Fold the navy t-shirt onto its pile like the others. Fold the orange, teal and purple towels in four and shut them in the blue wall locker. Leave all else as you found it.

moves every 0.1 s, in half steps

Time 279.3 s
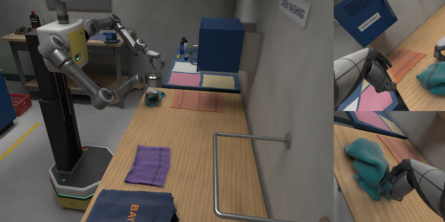C530 R476735671500600500593500535027t515530633i524574635m506574635r488572631e407681584 L486689734531594485416534541050t513482634i525416635m507416635r488416631e389616805

Rt502523493i499487497m500493498r500497500
Rt503528489i499483495m500490497r500497500
Rt501521491i499486496m500492498r500497500
Rt500515494m500493499r500497500
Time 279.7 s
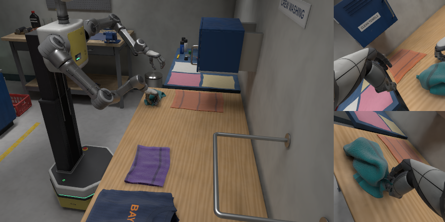C530 R476736671500600500594500535003t518547629i524565633m507567633r488568631e407681584 L486689734531594485416534541050t513482634i525416635m507416635r488416631e389616805

Rt500516493i499488496m500493498r500497500
Rt501517493i498486496m499492498r500496500
Rt501517492i498485495r500496500
Rt501518492m500491498
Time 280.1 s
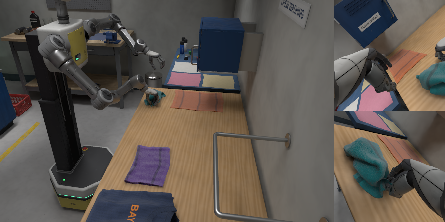C530 R476736671500600500594500535002t518547630i524565634m506566634r488564631e407681584 L486689734531594485416534541050t513482634i525416635m507416635r488416631e389616805

Rt501519491i499484494m500491497r500498500
Rt501519491
Rt501520491r500498500
Rt501520491m500491497
Rt501520491
Rt501520491i498483494r500499500
Rt501520491m499490496
Rt502521490
Rt502521490i498482493r500499500
Rt502521490m500490496
Rt502521490
Rt502521490
Rt502522490
Rt502522490
Rt502522490m500489496
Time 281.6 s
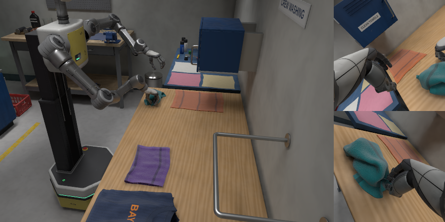C530 R476735671500600500594500535002t518547631i524565635m506565635r488560631e407681584 L486689734531594485416534541050t513482634i525416635m507416635r488416631e389616805

R497500497t502522490i498481493r500499500
R499498498t502522490
R499498498t502522489m500488495
R496496499t502523489i497480492r500499500
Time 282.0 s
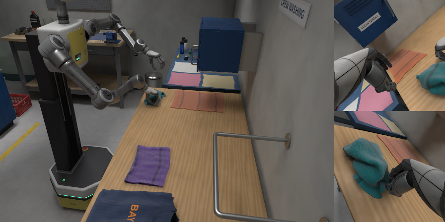C530 R476735670500600500594500535002t518547631i525565635m506565636r488559631e407681584 L486689734531594485416534541050t513482634i525416635m507416635r488416631e389616805

R496494499t502523489
R498492500500498500500t502523489i498480492
R499488498t502523488r500499500e511490497
R499486498t502524488m499488495
